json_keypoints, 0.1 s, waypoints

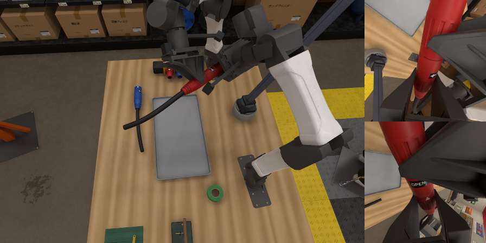R 244 53 1189, -4 79 -62, -34 57 75, 34. L 184 22 1186, 10 -59 -80, 39 -71 58, 34. Camera 378 457 1700, -10 -47 -87, -98 19 1
{"right": {"points": [249.3, -41.7, 1263.1, 253.2, 37.5, 1169.0, 234.7, 68.1, 1209.5]}, "left": {"points": [171.7, 93.0, 1281.5, 194.1, 2.3, 1201.5, 172.9, 41.0, 1170.1]}}

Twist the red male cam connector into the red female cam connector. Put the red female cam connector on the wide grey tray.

{"right": {"points": [251.1, -42.7, 1261.4, 251.3, 40.4, 1172.1, 236.8, 64.9, 1205.7]}, "left": {"points": [172.4, 94.0, 1280.9, 193.2, 6.5, 1198.4, 175.6, 38.4, 1172.3]}}
